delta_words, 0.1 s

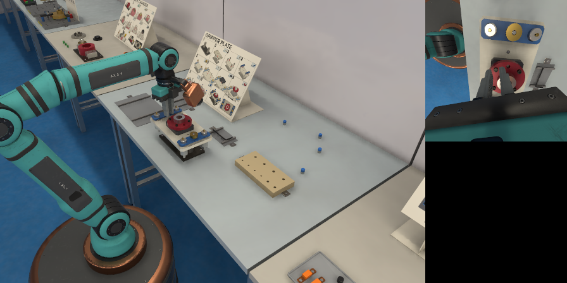R -172 699 1138, 0 100 0, 61 0 79, 15. Base. Camera 1700, 0 59 80, 100 1 0

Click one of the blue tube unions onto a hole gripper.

R right 7 up 10 away 4 ccw 30 open 3 B500500500
